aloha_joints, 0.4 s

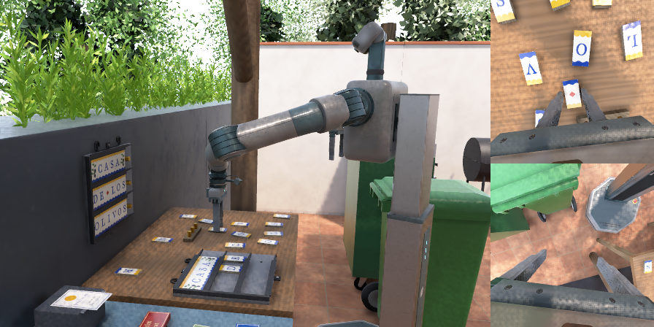R joints 88 88 -92 142 -93 87 -126, 346 -415 1036, 0 0 -100, 0 100 0, 128. L joints 68 53 -96 102 71 -70 77, 549 331 821, 0 0 -100, -41 91 0, 46. Torso joints 800. Base. Camera -401 1556 1367, 55 -82 -18, -83 -56 1
[1.183, 0.924, -1.669, 1.775, 1.243, -1.226, 1.341, 0.36, 1.538, 1.541, -1.610, 2.476, -1.630, 1.521, -2.204, 1.00, 0.800, 0.000, 0.000, 0.000]

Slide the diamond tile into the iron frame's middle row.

[1.173, 0.919, -1.670, 1.764, 1.234, -1.215, 1.339, 0.36, 1.538, 1.541, -1.610, 2.476, -1.630, 1.521, -2.204, 1.00, 0.800, 0.000, 0.000, 0.000]
